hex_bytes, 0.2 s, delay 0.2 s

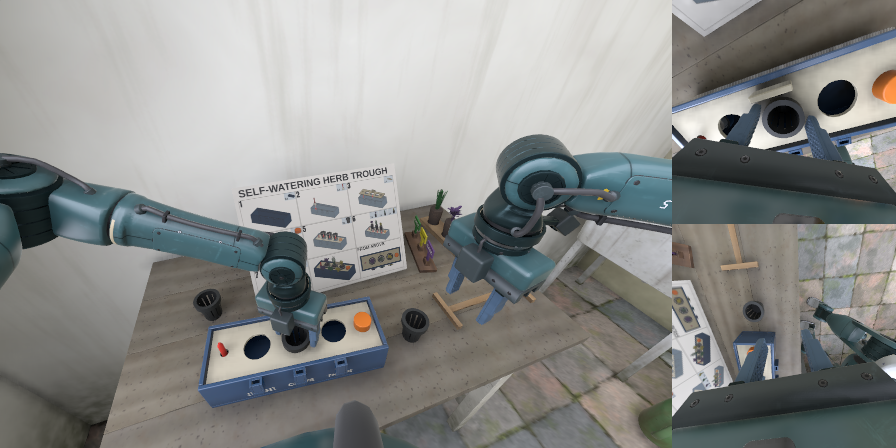R 198 330 239, 0 100 0, 45 0 -89, 48. L -76 480 271, -1 100 2, 95 2 -32, 63. Base. Head 4 38. Camera 574, 0 62 79, 100 0 0

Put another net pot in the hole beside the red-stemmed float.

8008008008008008009098017D6781800800800647800800800800800
